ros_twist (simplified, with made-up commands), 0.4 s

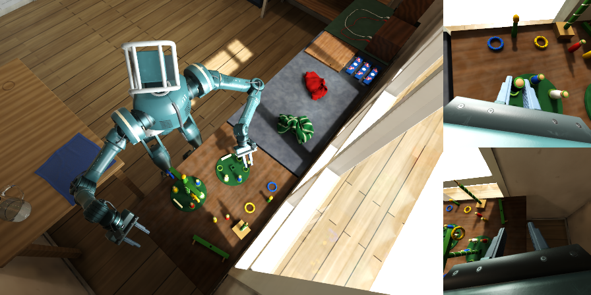R 492 -441 327, 63 21 -75, 31 -95 0, 46. L 502 169 100, 61 -20 -77, -32 -95 -1, 22. Base. Camera 735 -302 1322, -30 32 -90, 67 74 4

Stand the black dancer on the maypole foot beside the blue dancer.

right_twist: {linear: {x: 0.000, y: 0.000, z: 0.000}, angular: {x: 0.00, y: 0.00, z: 0.00}}
right_gripper: {position: 0.046}
left_twist: {linear: {x: -0.064, y: 0.019, z: -0.065}, angular: {x: 0.01, y: -0.01, z: -0.06}}
left_gripper: {position: 0.000}
cmd_vel: {linear: {x: 0.000, y: 0.000}, angular: {z: 0.000}}
